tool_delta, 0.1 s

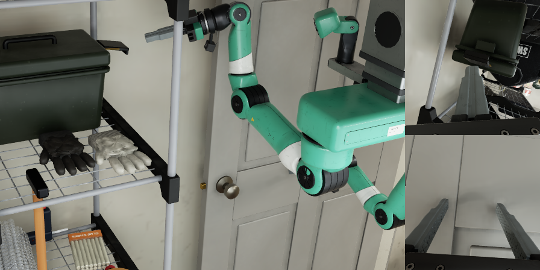R 429 1116 1989, -41 54 74, -88 0 -48, 80. L -107 532 1616, -95 29 -13, 23 35 -91, 0. Camera 2083, 3 45 89, 100 -6 0

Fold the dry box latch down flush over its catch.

R500500500500500500500 L479503500496509503500
